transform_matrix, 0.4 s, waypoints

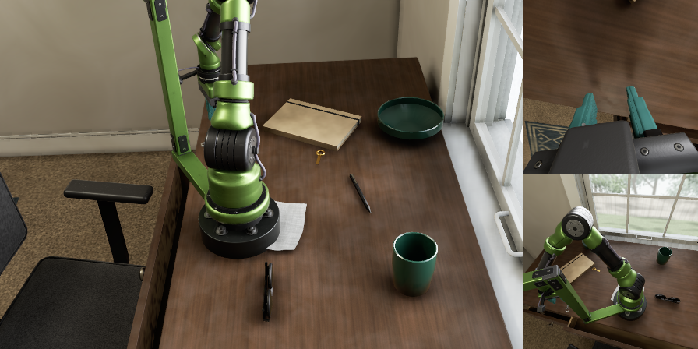R 120 359 41, 0 0 -100, -10 -99 0, 44. Camera -398 -963 950, 34 71 -61, 88 -47 -7
matrix: 0.995 -0.100 -0.001 0.120 -0.100 -0.995 0.000 0.359 -0.001 0.000 -1.000 0.041; gripper: 0.044

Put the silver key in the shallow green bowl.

matrix: 0.993 -0.114 -0.001 0.081 -0.114 -0.993 0.000 0.335 -0.001 0.000 -1.000 0.034
